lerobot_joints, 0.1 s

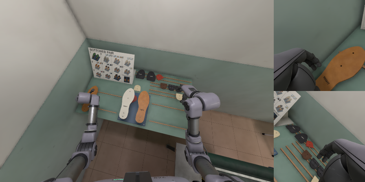R joints 1 16 134 13 -97 11, 430 -310 1057, 0 0 -100, 100 0 0, 71, tips 15 4 125, 24 89 125, 5 89 125, -11 40 66, -27 38 59. L joints 9 9 85 -23 -77 65, 488 425 883, 0 -1 -100, -45 -89 1, 77, tips 15 -1 124, 25 -93 125, 5 -93 125, -11 -40 66, -27 -38 59. Torso joints 563. Base. Camera 218 -2 1652, 39 -2 -92, -4 -100 0
{"right_j1.pos": 1.0, "right_j2.pos": 15.8, "right_j3.pos": 134.1, "right_j4.pos": 12.8, "right_j5.pos": -96.8, "right_j6.pos": 11.1, "right_grip.pos": 73, "right_thumb_x.pos": 14.8, "right_thumb_y.pos": 3.9, "right_thumb_z.pos": 124.7, "right_index_x.pos": 24.4, "right_index_y.pos": 89.5, "right_index_z.pos": 125.5, "right_middle_x.pos": 5.0, "right_middle_y.pos": 89.4, "right_middle_z.pos": 125.1, "right_ring_x.pos": -11.3, "right_ring_y.pos": 40.2, "right_ring_z.pos": 65.9, "right_little_x.pos": -27.1, "right_little_y.pos": 37.6, "right_little_z.pos": 59.2, "left_j1.pos": 8.6, "left_j2.pos": 9.4, "left_j3.pos": 85.3, "left_j4.pos": -23.1, "left_j5.pos": -77.3, "left_j6.pos": 65.1, "left_grip.pos": 80, "left_thumb_x.pos": 15.0, "left_thumb_y.pos": -1.1, "left_thumb_z.pos": 124.3, "left_index_x.pos": 24.7, "left_index_y.pos": -92.5, "left_index_z.pos": 125.2, "left_middle_x.pos": 5.0, "left_middle_y.pos": -93.4, "left_middle_z.pos": 125.4, "left_ring_x.pos": -11.3, "left_ring_y.pos": -40.0, "left_ring_z.pos": 65.6, "left_little_x.pos": -27.1, "left_little_y.pos": -37.7, "left_little_z.pos": 59.2, "t1.pos": 562.7, "forward.pos": 0.0, "left.pos": 0.0, "turn_left.pos": 0.0}

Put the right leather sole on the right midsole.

{"right_j1.pos": 1.0, "right_j2.pos": 15.8, "right_j3.pos": 134.0, "right_j4.pos": 12.9, "right_j5.pos": -96.8, "right_j6.pos": 11.2, "right_grip.pos": 73, "right_thumb_x.pos": 14.7, "right_thumb_y.pos": 3.4, "right_thumb_z.pos": 124.7, "right_index_x.pos": 24.6, "right_index_y.pos": 89.3, "right_index_z.pos": 125.5, "right_middle_x.pos": 5.0, "right_middle_y.pos": 89.6, "right_middle_z.pos": 125.2, "right_ring_x.pos": -11.4, "right_ring_y.pos": 40.0, "right_ring_z.pos": 65.8, "right_little_x.pos": -27.1, "right_little_y.pos": 37.8, "right_little_z.pos": 59.1, "left_j1.pos": 14.0, "left_j2.pos": 9.3, "left_j3.pos": 71.5, "left_j4.pos": -26.9, "left_j5.pos": -75.8, "left_j6.pos": 78.0, "left_grip.pos": 80, "left_thumb_x.pos": 15.0, "left_thumb_y.pos": -0.8, "left_thumb_z.pos": 124.2, "left_index_x.pos": 24.9, "left_index_y.pos": -93.0, "left_index_z.pos": 125.1, "left_middle_x.pos": 5.0, "left_middle_y.pos": -93.6, "left_middle_z.pos": 125.4, "left_ring_x.pos": -11.5, "left_ring_y.pos": -40.0, "left_ring_z.pos": 65.2, "left_little_x.pos": -27.1, "left_little_y.pos": -37.6, "left_little_z.pos": 59.2, "t1.pos": 562.8, "forward.pos": -0.1, "left.pos": -0.2, "turn_left.pos": 0.0}
